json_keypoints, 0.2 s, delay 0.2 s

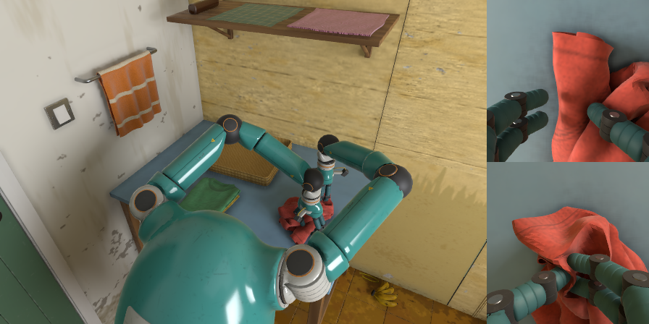R 569 -125 856, 0 1 -100, -86 -51 -1, 0, tips 0 -6 142, 12 7 144, -12 6 144. L 433 -131 823, 10 0 -100, 27 96 2, 35, tips 0 27 145, 12 -26 147, -12 -26 147. Base. Camera -355 -358 1718, 68 42 -60, 50 -87 -4
{"right": {"points": [568.8, -126.2, 975.7, 577.5, -120.0, 855.8, 560.3, -130.1, 855.7], "thumb": [0.0, -5.6, 142.3], "index": [11.5, 7.3, 144.1], "middle": [-11.5, 6.4, 144.2]}, "left": {"points": [421.5, -130.9, 942.6, 440.5, -104.5, 823.8, 425.9, -157.9, 822.5], "thumb": [0.0, 26.7, 145.5], "index": [11.5, -25.7, 146.8], "middle": [-11.5, -25.7, 146.8]}, "base": [0.0, 0.0, 0.000]}

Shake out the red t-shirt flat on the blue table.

{"right": {"points": [568.7, -126.5, 975.7, 577.5, -120.2, 855.8, 560.2, -130.4, 855.6], "thumb": [0.0, 18.7, 126.5], "index": [11.5, -12.9, 133.7], "middle": [-11.5, -13.3, 133.6]}, "left": {"points": [424.4, -131.1, 932.7, 443.2, -105.0, 813.7, 427.2, -158.5, 812.6], "index": [11.5, -25.6, 147.1], "middle": [-11.5, -25.6, 147.1]}}
